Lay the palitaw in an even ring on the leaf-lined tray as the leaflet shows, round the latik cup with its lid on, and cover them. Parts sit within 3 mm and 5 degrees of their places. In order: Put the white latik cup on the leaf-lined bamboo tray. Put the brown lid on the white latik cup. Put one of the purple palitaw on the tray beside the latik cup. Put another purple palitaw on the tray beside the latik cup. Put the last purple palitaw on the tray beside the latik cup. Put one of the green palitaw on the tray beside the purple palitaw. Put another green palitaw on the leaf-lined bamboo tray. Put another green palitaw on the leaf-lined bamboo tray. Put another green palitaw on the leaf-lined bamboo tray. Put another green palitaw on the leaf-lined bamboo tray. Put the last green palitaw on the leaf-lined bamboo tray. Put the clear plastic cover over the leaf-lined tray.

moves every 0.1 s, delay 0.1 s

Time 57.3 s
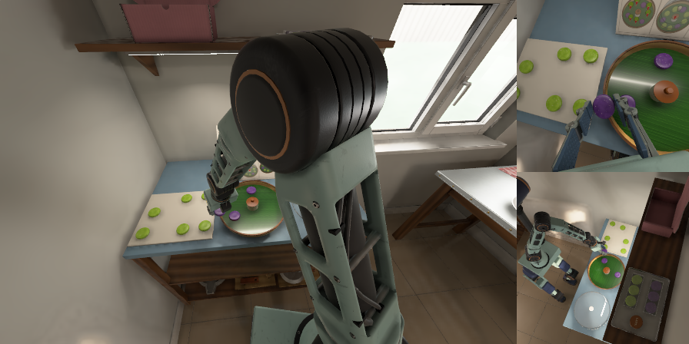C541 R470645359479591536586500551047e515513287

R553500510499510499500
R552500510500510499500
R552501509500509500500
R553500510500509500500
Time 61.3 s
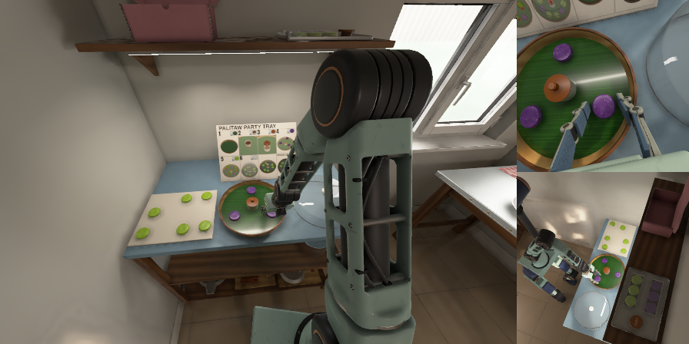C541 R519660367492591540598500520060e533516301

R490467497500495500503
R475469494500492500500
R460477491500491500500
R451487490500490500500
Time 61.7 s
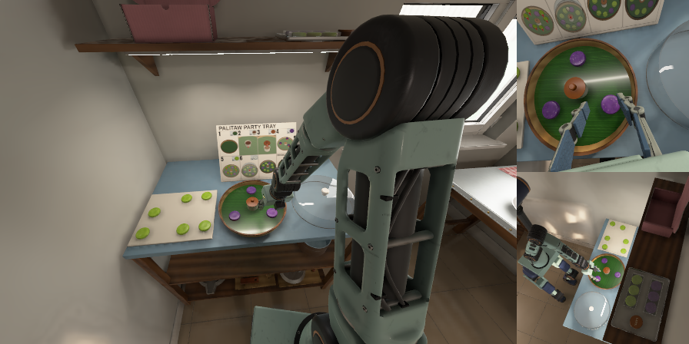C541 R511648365488591539596500528063e531510289

R448496489500489500500
R448500489500489500500
R447500489500489500500
R446500488500489500500
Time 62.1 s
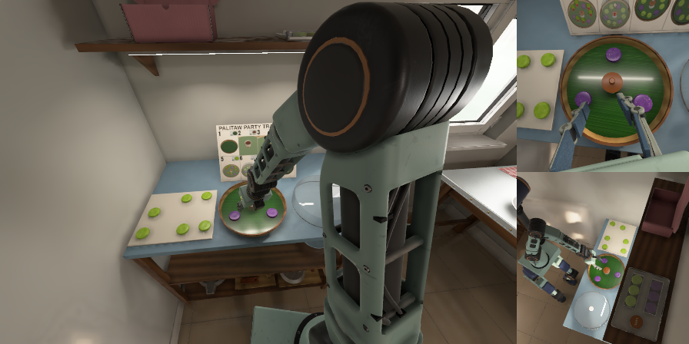C541 R489645361483591537590500543063e522511287

R447501488500489501500
R448500489500490501500
R447500488500489501500
R449503488500489500500
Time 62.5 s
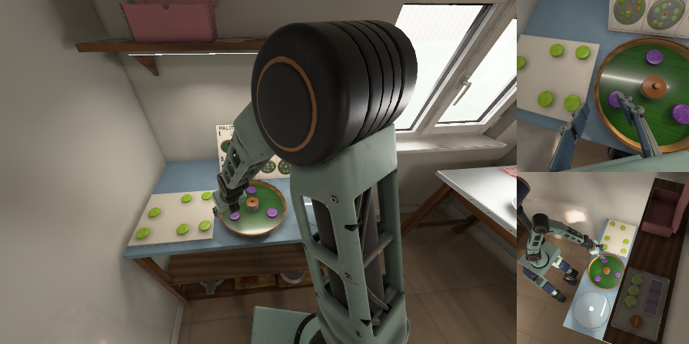C541 R466645356477591534582499557063e513514287

R455506490500491500500
R464512492500492501500
R477517495500494501500
R490517499500496501500
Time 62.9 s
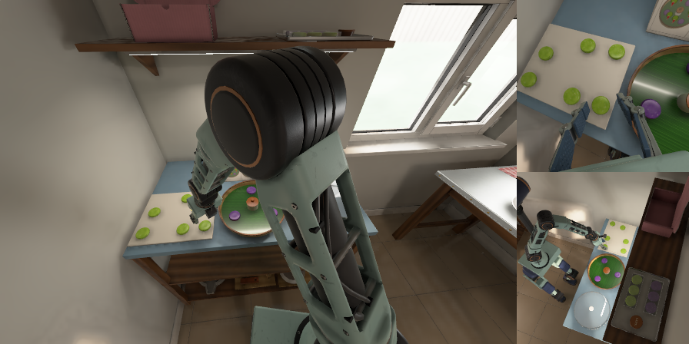C541 R448649352473591530574499567063e504518290

R497513499
R501506500
hold
R500500500
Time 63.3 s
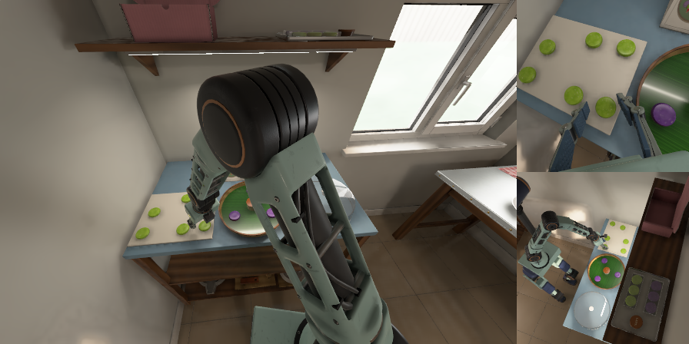C541 R446654352472591530572500569063e503520292

hold
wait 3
R501504499
R503509498
R503514498
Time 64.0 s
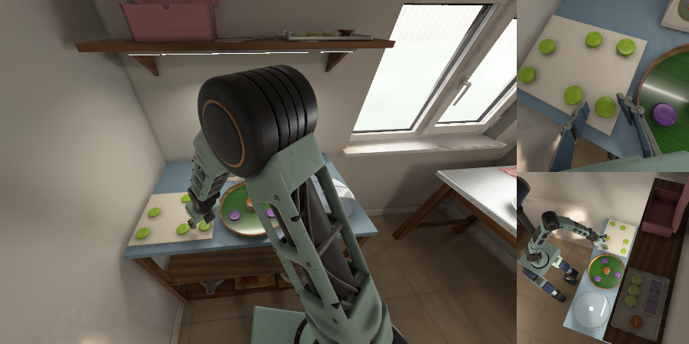C541 R447656351472591530572500569063e503521293

R501516499
R500513500
R500508500
hold
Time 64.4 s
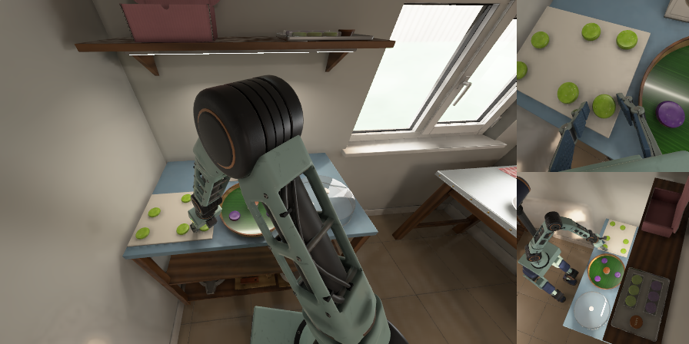C541 R447661351472591530572500569063e500523295

R500501500
R500500500500500500484
hold
hold
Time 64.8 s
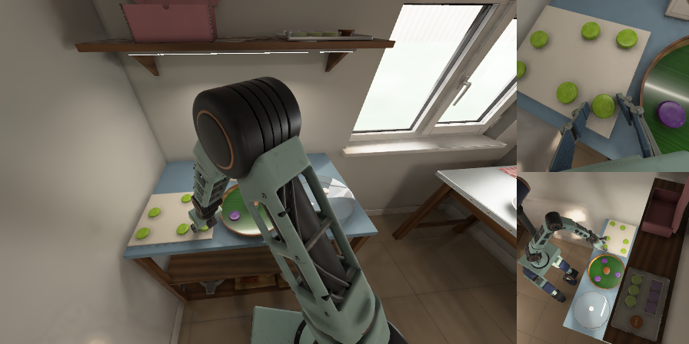C541 R447661351472591530572500569053e500524295

hold
hold
hold
hold
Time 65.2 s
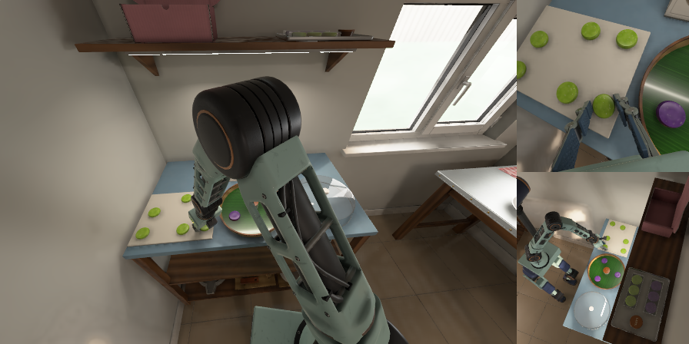C541 R447661351472591530572500569049e500523295

hold
hold
R500495500
R500487501
R505477507500499500497
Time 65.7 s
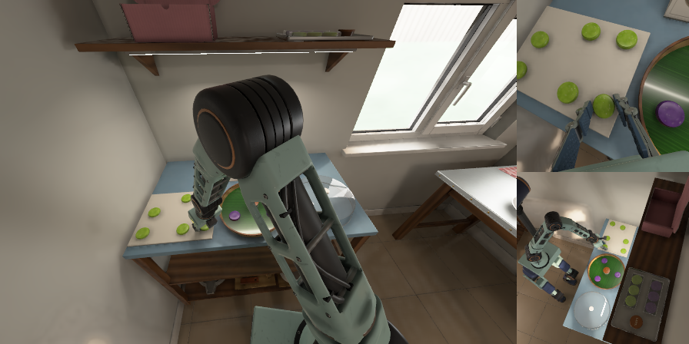C541 R447659351472591530572500569048e502522294

R511473515500497500496
R520479527500494500490
R527488537500492500510
R531495543500492500500e540507532
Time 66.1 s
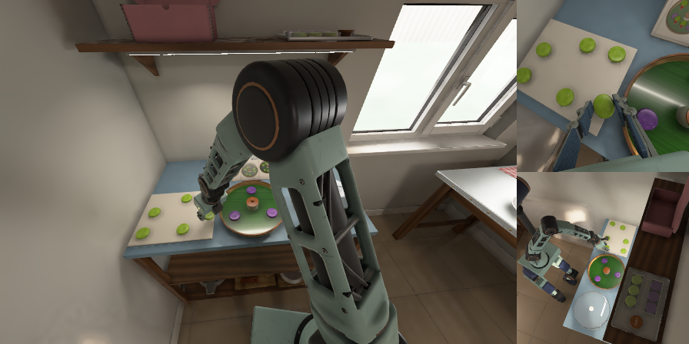C541 R456650362470591527566499575046e516519300

R531498543500492501500e538511531
R531500542500492501492
R531500542500492500500
R519500525500495500500
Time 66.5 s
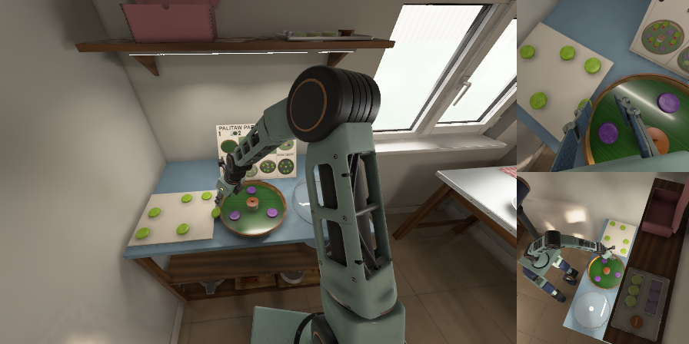C541 R469649380467592523557500582047e531525312

R506500508
hold
hold
hold
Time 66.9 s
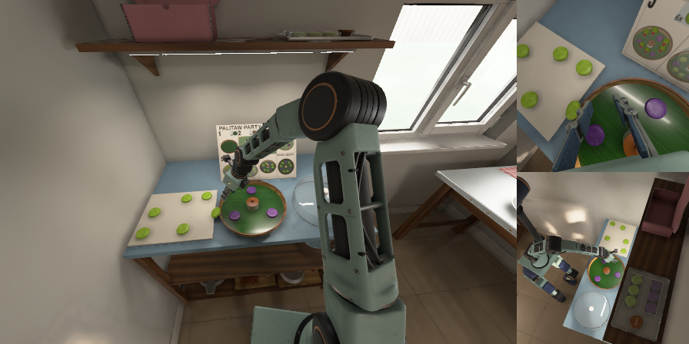C541 R471649382466591523556500583047e533526314

R500494500
R499488499500499500500
R496484495500496498500
R492483491500492496516
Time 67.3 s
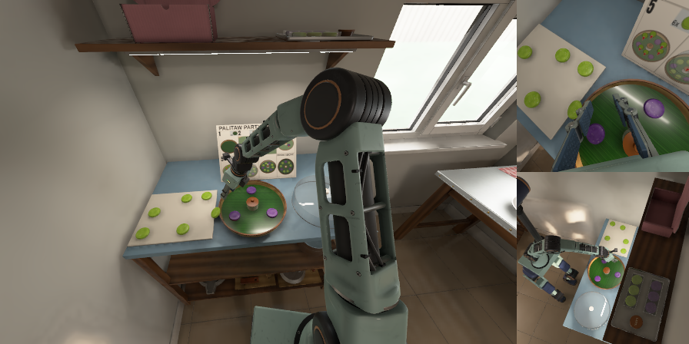C541 R470645381467592522554499584047e533524311

R488486488500488494500
R487492487500485493500
R486497487500484493500
R486499486500483492500
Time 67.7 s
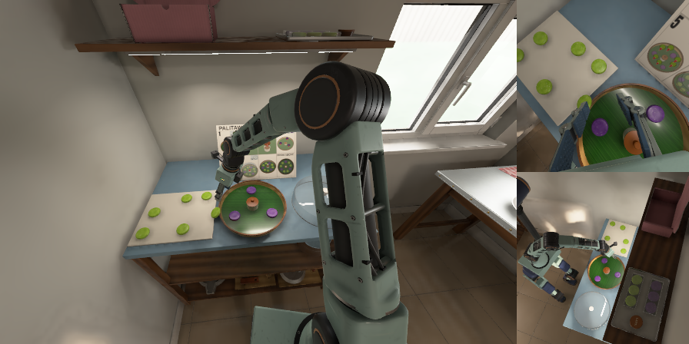C541 R465641376472595516534495594063e529523310

R487500486500483492500
R486501486500484492500
R487504486500484492500
R487507487500483493500
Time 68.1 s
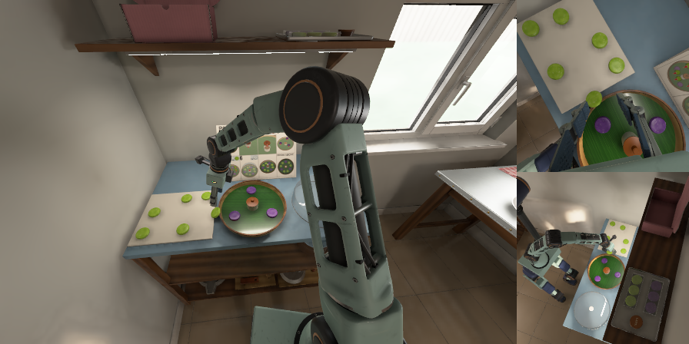C541 R459641370481598510509492599063e523525310

R489510488500484493500
R491512490500484492500
R494516493500484492500
R497517497501485494500
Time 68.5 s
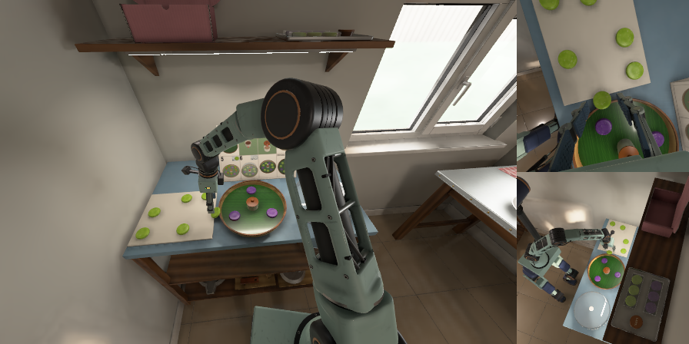C541 R455647366491599506483493598063e517529313

R499515499500491496500
R500511500
R500506500
hold
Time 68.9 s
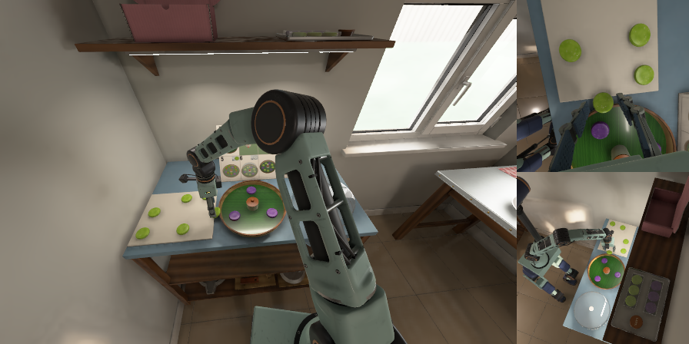C541 R455652365494600505475494596063e515532315

hold
hold
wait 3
R500503500498501495500
R500507501497502490500
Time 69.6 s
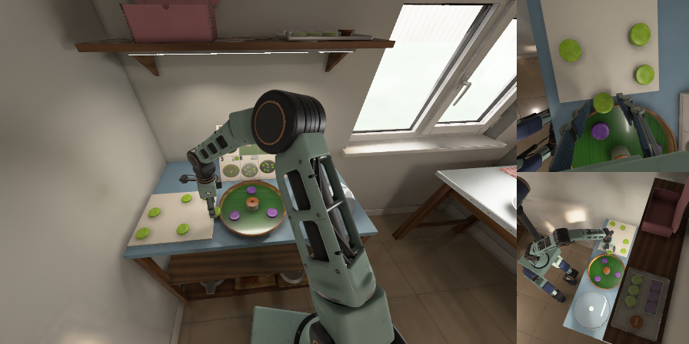C541 R455652366497600504475495597063e513533316

R499513501497501491500
R501515500498501495500
R501512501
R500508500
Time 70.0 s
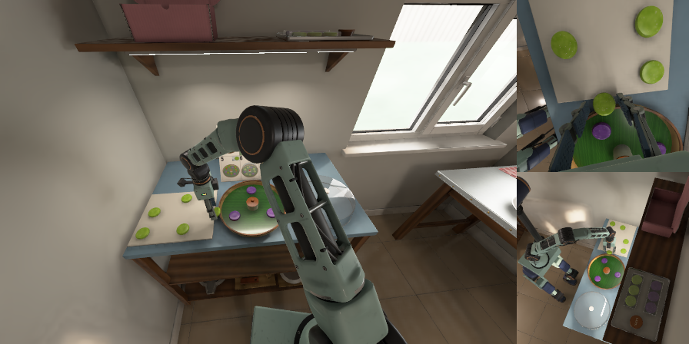C541 R455658366506600501477501597063e508539319

R500504500
hold
hold
R500500500500500500484
hold
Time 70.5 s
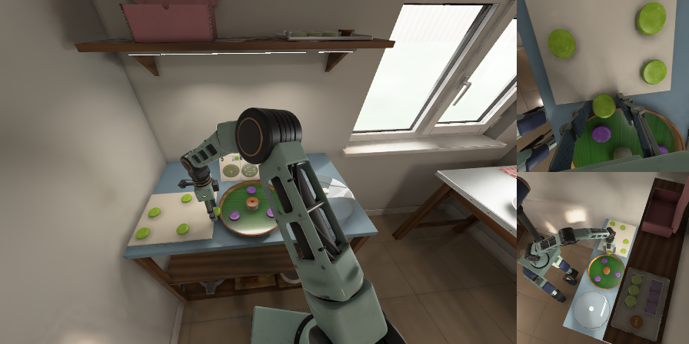C541 R455659366506600501477500597063e508540319

hold
hold
hold
hold
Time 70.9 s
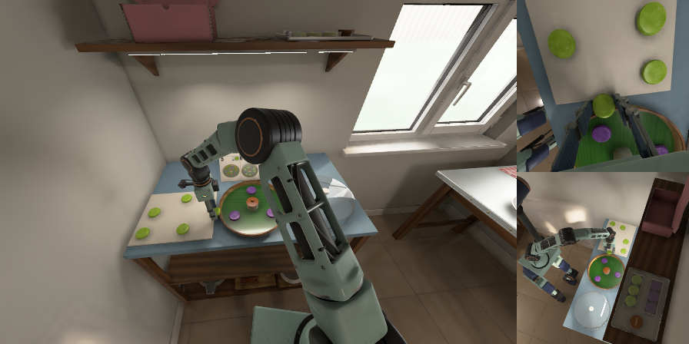C541 R455659366506600501477500597049e507540319

hold
hold
hold
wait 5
R500494500
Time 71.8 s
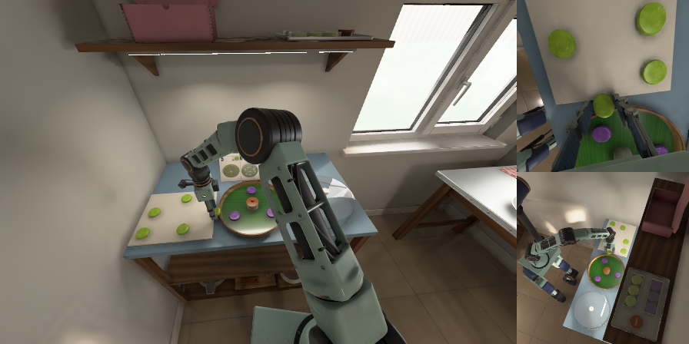C541 R455659366506600501477500597048e507540319

R500486501
R503478503501503503500
R507474507501507506500
R513477513501511509500
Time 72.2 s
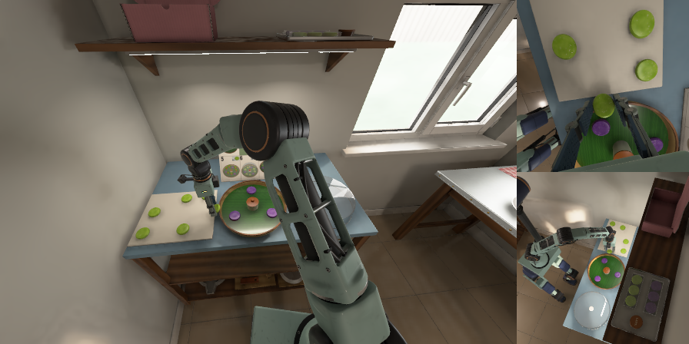C541 R456650367501600502482498598048e512534316

R517483519501514511500
R520491522501514512500
R521496523501514512500
R522498524501515512500
